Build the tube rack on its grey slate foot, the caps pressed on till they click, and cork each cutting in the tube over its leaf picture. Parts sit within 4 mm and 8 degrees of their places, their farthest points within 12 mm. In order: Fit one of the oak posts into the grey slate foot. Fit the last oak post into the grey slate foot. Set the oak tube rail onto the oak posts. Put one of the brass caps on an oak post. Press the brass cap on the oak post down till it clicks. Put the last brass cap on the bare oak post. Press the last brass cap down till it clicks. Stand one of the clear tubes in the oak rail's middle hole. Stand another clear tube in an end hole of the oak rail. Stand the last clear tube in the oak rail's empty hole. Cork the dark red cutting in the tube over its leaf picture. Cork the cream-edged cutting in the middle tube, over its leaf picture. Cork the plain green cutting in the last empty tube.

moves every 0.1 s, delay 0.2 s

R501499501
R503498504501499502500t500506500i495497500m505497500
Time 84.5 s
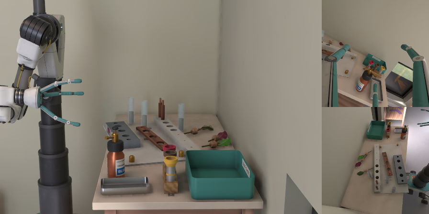C514 R422605687599507509509504400175t500404700i583548700m417548700e335631763

R507497509502497505500t500512500i490494500m510494500
R513495515504494510500t500512500i490494500m510494500
R519493521505491514500t500511500i491495500m509495500
R525491525507489517500t500511500i490495500m510495500
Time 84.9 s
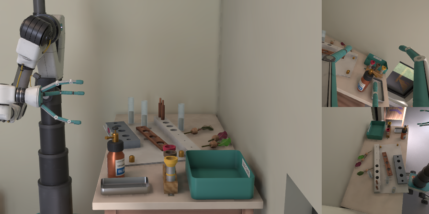C514 R423605688599510511511506401160t500414700i575543700m425543700e334631763

R529491527507489519500t500511500i491495500m509495500
R531490529506489520500t500511500i491495500m509495500
R532490530506489520500t500511500i491494500m509494500
R533490532505489520500t500511500i491494500m509494500
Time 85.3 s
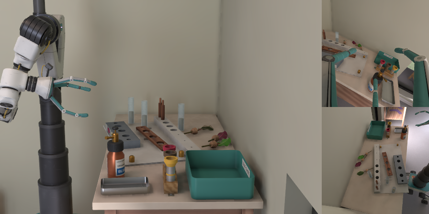C514 R431603698593528525521516404133t500428700i563537700m437537700e328630749

R534490534505489520500t500511500i490494500m510494500e519495406
R536490537504489521500t500511500i490495500m510495500e533491400
R537490540503490521500t500511500i490495500m510495500e549485398
R538490543502490522500t500512500i490494500m510494500e562476398
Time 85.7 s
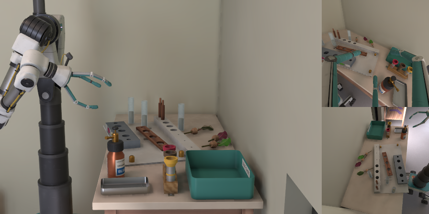C514 R441602709579548538528527408104t500443700i551529700m449529700e329630721

R538489547501491522500t500512500i490494500m510494500e576467403
R537489550500492521500t500512500i490494500m510494500e585458413
R535490552499493519500t500512500i489494500m511494500e586448423
R532491551499495518500t500512500i489494500m511494500e579435431
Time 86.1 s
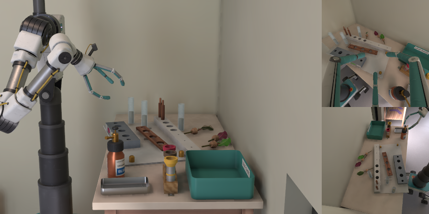C514 R452600725559565547530537412074t500458700i538522700m461522700e350622686

R526492548498496515500t500513500i489494500m511494500e569430444
R521493543498498513500t500506500i489494500m511494500e565442466
R518494542498499511500t500505500i495497500m505497500
R518494547497500510500i499499499m501499499
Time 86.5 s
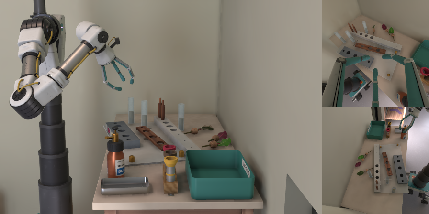C514 R461598741541578548527540412043t500475700i525515700m475515700e380601661

R518494553496501510500t500507498i494496498m506496498
R516494559494502510500t500501500i498499500m502499500e590492542
R512495565492504510500t500499500e588478544
R507496570490506509500e586460546
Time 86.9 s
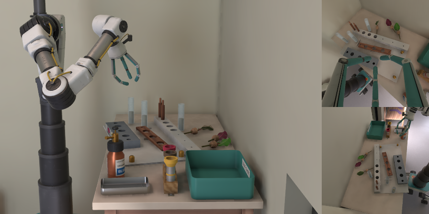C514 R467598757531584544521539410029t500480699i518511699m482511699e408592664

R503497572489509508500e580447548
R499499569488512506500e572443553
R495500562489513503500e559444554
R494500551491512501500e544450547
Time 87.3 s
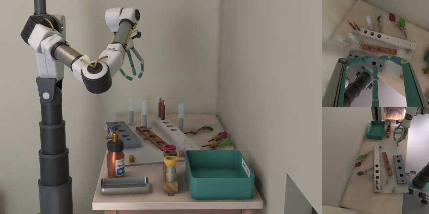C514 R469597779524592531510529405031t500478699i519511700m481511700e440581682

R496500537493509500500e529458535
R498499523496506500500e516470520
R499499511e506483507
R499499504
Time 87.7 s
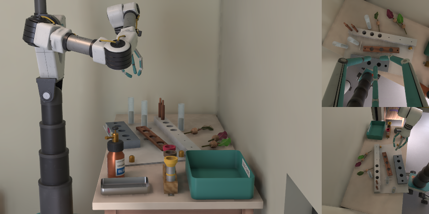C514 R468598795526595517497518402031t500478699i519511700m481511700e458563701

hold
hold
hold
hold
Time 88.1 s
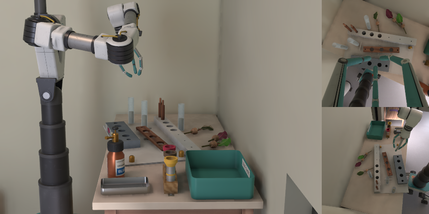C514 R468598797526595516495518402031t500478699i519511700m481511700e460558703

hold
R498499503
R498498503
hold
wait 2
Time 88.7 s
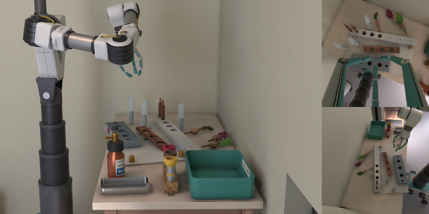C514 R468598797526595516495518402031t500478699i519511700m481511700e460558703

R503505505501502500500t500499500i501500500m499500500e499496497
R509512508502504499500e498494494
R517524513503507499500e498503497
R524534517504509499500e498514501
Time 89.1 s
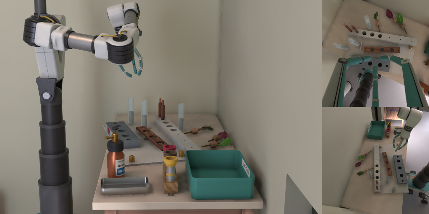C514 R468598798526595516494518402032t500477699i519511700m481511700e460558703

R528543520505511500500
R532545522505512501500
R534544523504513502500
R535543524504513502500
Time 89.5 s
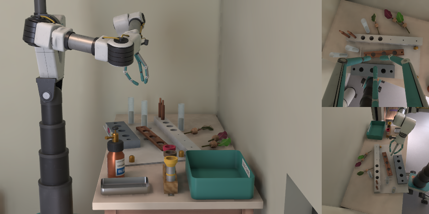C514 R477610803528594517483523404033t500477699i520511700m480511700e460561705

R536541524504513502500
R535539523504512501500
R531534521504511501500
R525529518503509500500
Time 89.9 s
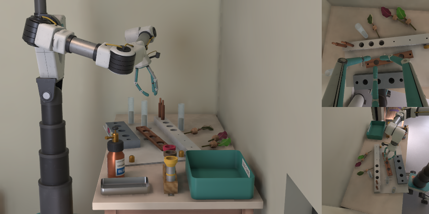C514 R489625811528595517468526409033t500477699i520511700m480511700e460570711

R517523512503507499500
R510517508502504499500
R504510503
hold
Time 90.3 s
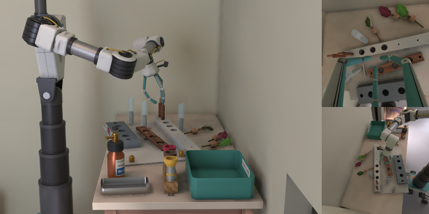C514 R498636817529594518458529414033t500477699i520511700m480511700e460576717

hold
R499499501500501500500
hold
hold
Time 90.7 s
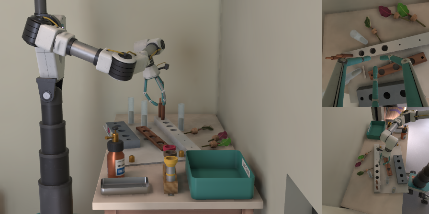C514 R499637817529594518458530414033t500477699i520511700m480511700e459577718

B500501500
B501509504
B504524512
B506540520
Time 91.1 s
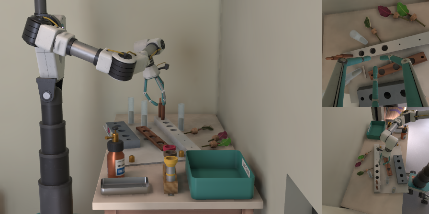C514 R499637818529594518457530415033t500477699i520511700m480511700e459577718

B507552524
B508556526
B508551524
B506539519
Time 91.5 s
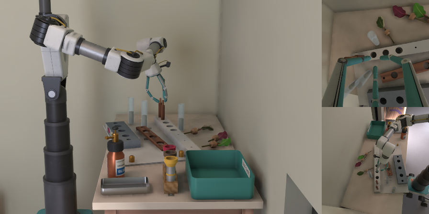C514 R500638841528594520462530413033t500477699i520511700m480511700e466577738

B503521511
hold
hold
hold
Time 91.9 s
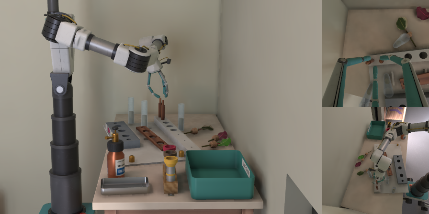C514 R501638865527594519466528410033t500477699i520511700m480511700e472577759

hold
hold
hold
hold
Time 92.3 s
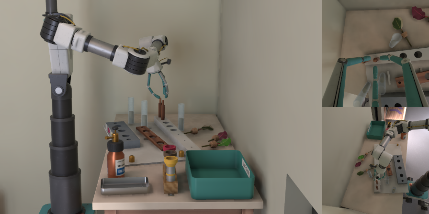C514 R501637858527594521466530411033t500477699i520511700m480511700e472577755

hold
hold
hold
R500507500498500503500 B500500500
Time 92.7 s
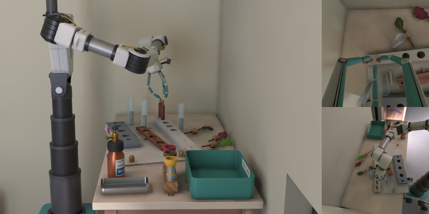C514 R501638861527594521466529411033t500477699i520511700m480511700e472577758

R500517501495500506500
R502529503492500510500
R502536504490500513500
R503540502490500514500
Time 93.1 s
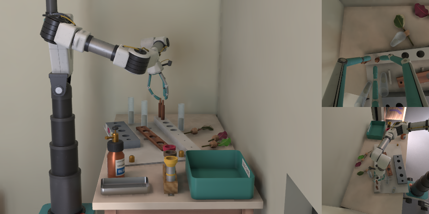C514 R501641861523596518465525410033t500477699i520511700m480511700e472578759

R502540502490500515500
R502536502491500512500
R502531502493500509500t500503500i497499500m503499500
R500526501495499505500t500505500i495498500m505498500
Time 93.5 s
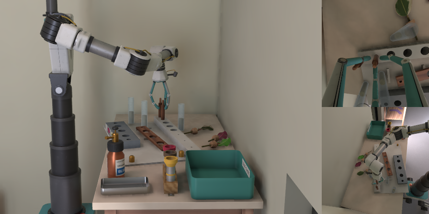C514 R501655861507600506462508408033t500477699i520511700m480511700e471581770

R500520500i495498500
R499511500t500505500i496497500m504497500
R499504500500500500500t500505500i496497500m504497500
R499500501t500505500i496497500m504497500
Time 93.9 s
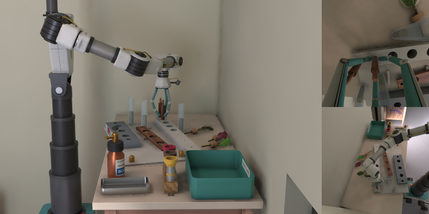C514 R501664860500600500463500407023t500482699i515509700m485509700e470583777

Rt500501500i496497500m505497500
Rt500504499i495497498m505497498
Rt500510496i487493494m513492494
Rt500517493i479489490m521488490
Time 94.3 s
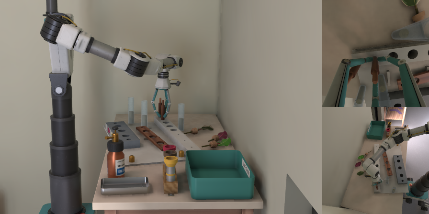C514 R501665860500600500462500407017t500485700i512507700m487507700e470584777

R499498501t500518493i478488490m523487490
R499490501
R499480501
R499471501
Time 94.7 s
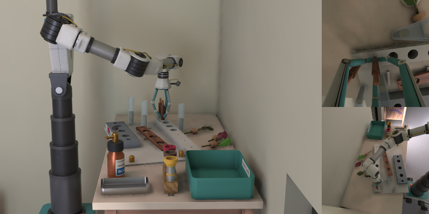C514 R501665860500600500462500407014t500487698i511507699m488507699e470584777

R499467500
R498467499
R497468494
R492478479
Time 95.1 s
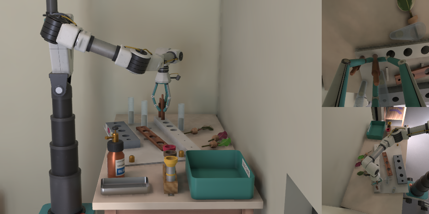C514 R501655860500600500463500407014t500487698i511507699m488507699e471580776

R487489462500500501500
R482500447e493510443
R478505441
R476507440
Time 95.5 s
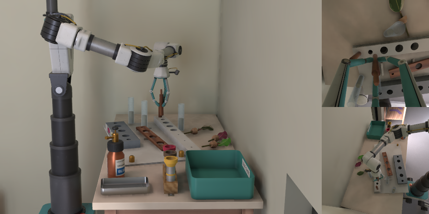C514 R499649852500600500462500407014t500487698i511507699m488507699e473577769

R475506440
R474505441
R473505441
R472503442
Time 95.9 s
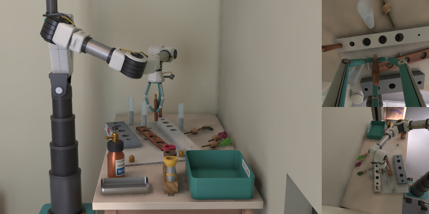C514 R491651831500600501462501407014t500487698i511507699m488507699e469580747

R471502442
R470500442
R470499442499500500500t500515495m523487489
R470498443
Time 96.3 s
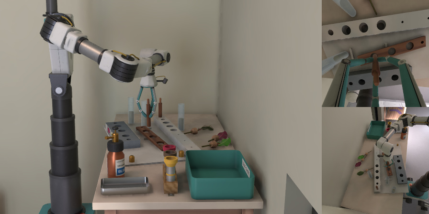C514 R482653810500600501462500407014t500487698i511507699m488507699e461580727

R469497443
R468497444
R469497446
R471499452
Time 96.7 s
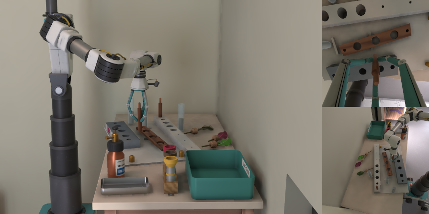C514 R473652789500600500462500407014t500487698i511506699m488507699e448577707

R475501460
R481504472
R487506482
R493506492
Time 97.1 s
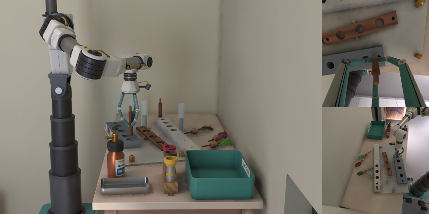C514 R463652772500600500463500407014t500487698i511506699m488507699e433571692

hold
hold
hold
R500499502499500500500
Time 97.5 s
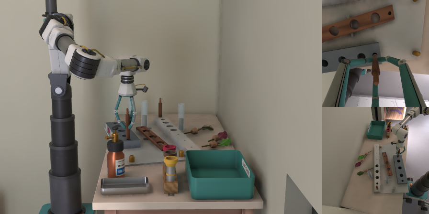C514 R461654769500600500463500407014t500487698i511506699m488507699e428570688

R501500502498500500500
R502502503498500501500
R502503503i477488490
R501504502
R499506501
